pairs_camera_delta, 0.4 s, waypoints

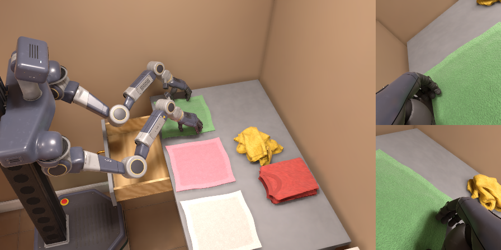R 4 16 1817, -3 61 79, 97 -17 16, 56, tips 15 13 124, 21 83 125, 4 83 125, -13 85 121, -26 83 111. L -40 -134 1959, 1 72 69, -97 17 -17, 60, tips 15 -9 124, 21 -84 125, 4 -84 125, -12 -85 121, -28 -87 109. Base. Camera 2180, 0 -68 -73

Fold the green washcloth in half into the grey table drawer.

R: position x=-1 y=+5 z=+6 rotation rx=+0.1 ry=+0.0 rz=+0.0 grip=+5 thumb thumb_x=+0 thumb_y=-3 thumb_z=+0 index index_x=+0 index_y=+1 index_z=+0 middle middle_x=+0 middle_y=+1 middle_z=+0 ring ring_x=+0 ring_y=+0 ring_z=+0 little little_x=-1 little_y=+4 little_z=-1 | L: position x=+0 y=+5 z=+5 rotation rx=+0.1 ry=+0.0 rz=+0.0 grip=+1 thumb thumb_x=+0 thumb_y=+0 thumb_z=+0 index index_x=+0 index_y=+1 index_z=+0 middle middle_x=+0 middle_y=+0 middle_z=+0 ring ring_x=+0 ring_y=+0 ring_z=+0 little little_x=+0 little_y=+0 little_z=+0 | base forward=+0 left=+0 turn_left=+0.0
